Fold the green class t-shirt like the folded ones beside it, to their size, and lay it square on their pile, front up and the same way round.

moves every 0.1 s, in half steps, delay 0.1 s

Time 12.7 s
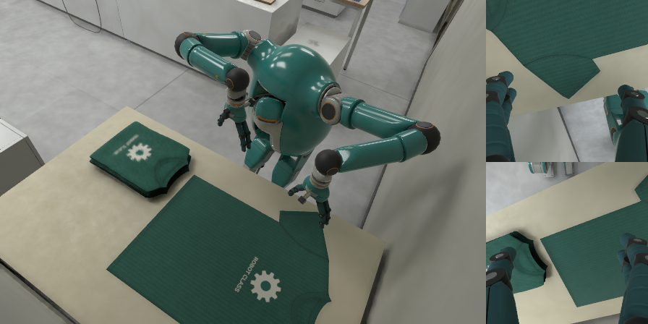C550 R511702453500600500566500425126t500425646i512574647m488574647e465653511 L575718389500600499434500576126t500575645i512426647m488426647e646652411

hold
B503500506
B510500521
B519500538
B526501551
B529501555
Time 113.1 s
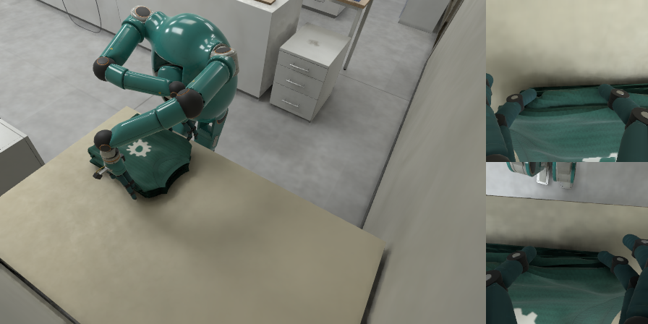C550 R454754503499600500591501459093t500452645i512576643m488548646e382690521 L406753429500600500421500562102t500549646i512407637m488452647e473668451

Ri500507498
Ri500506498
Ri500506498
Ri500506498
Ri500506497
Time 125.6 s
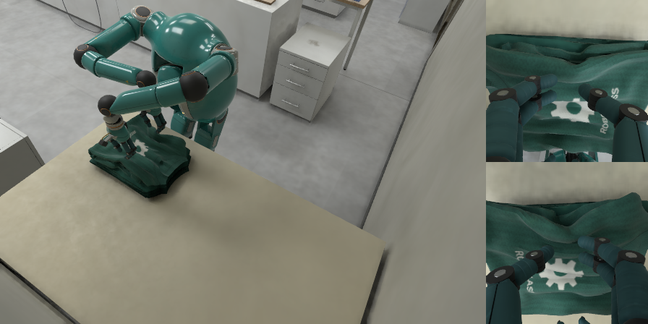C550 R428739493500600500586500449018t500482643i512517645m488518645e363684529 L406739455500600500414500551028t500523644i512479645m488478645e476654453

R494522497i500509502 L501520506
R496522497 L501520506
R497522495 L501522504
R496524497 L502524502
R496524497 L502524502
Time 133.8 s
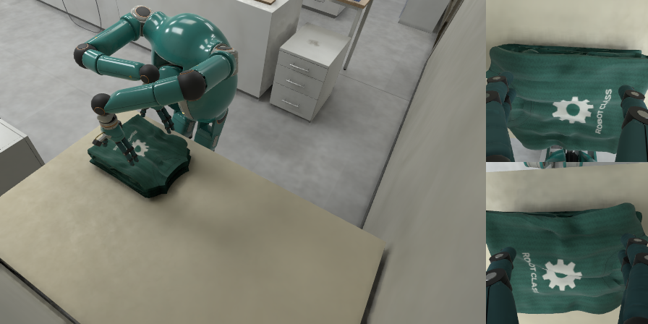C550 R431732497499600500586501449126t500425645i512574647m488574647e364681528 L403732450500600500414500551126t500576645i512426647m488426646e475651454

R504476501 L500476498
R502476500 L500476498
R502476502 L498478498
R502476502500500498500 L498478498
R502476500e500478500 L500476498
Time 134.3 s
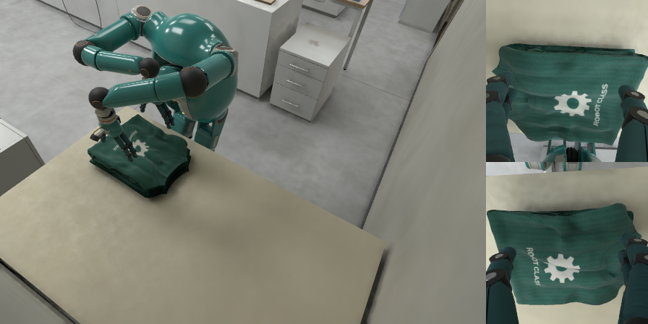C550 R432726497500600500586501449126t500425645i512574647m488574647e365678527 L403726450500600500414500551126t500576645i512426647m488426646e475649455

R502476500e500468500 L500474498
R502476500e502466500 L500476498
R502476500e502468502 L500478498
R502476500e502474502 L498476498
R502476500 L498476498
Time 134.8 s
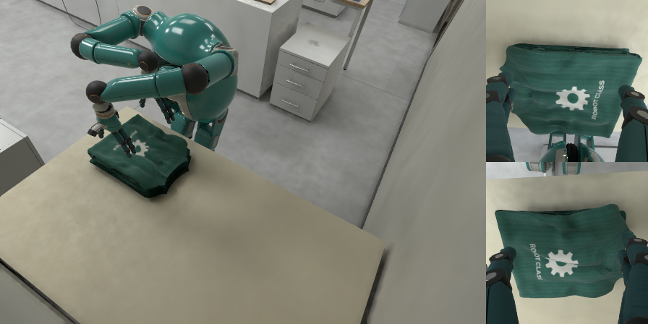C550 R432720497500600500586500449126t500425645i512574647m488574647e365670528 L403719449500600500414500551126t500576645i512426647m488426646e476647456

R502476500 L500478498
R502476500 L500476498
R502478500 L500478498
R502482500 L500482498
R500486500 L498488498e499488506
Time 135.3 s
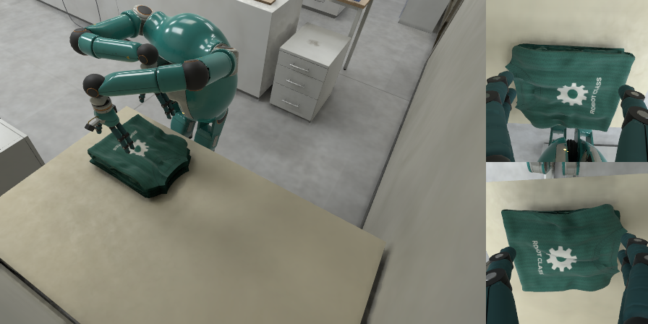C550 R433713498500600500586500449126t500425645i512574647m488574647e366666528 L403713449500600500414500551126t500576645i512426647m488426646e477644457

R500492500 L498492498
R500496500 L500496500
hold
L500500500
hold
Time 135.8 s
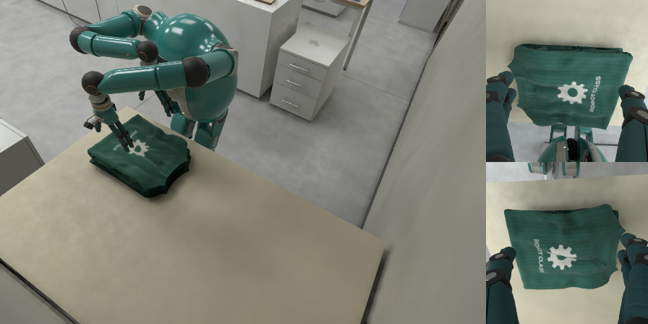C550 R433711498500600501586500449126t500425645i512574647m488574647e366665528 L403711448500600500414500551126t500576645i512426647m488426646e476643457

hold
hold
hold
hold
hold
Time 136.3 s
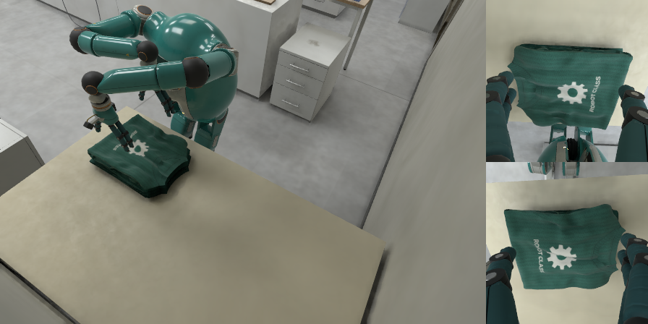C550 R433711498500600501586500449126t500425645i512574647m488574647e366665528 L403711448500600500414500551126t500576645i512426647m488426646e476643457

hold
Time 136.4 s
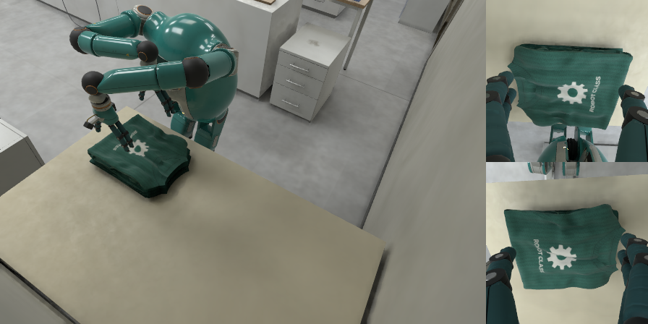C550 R433711498500600501586500449126t500425645i512574647m488574647e366665528 L403711448500600500414500551126t500576645i512426647m488426646e476643457

hold
hold
hold
hold
hold
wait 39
done
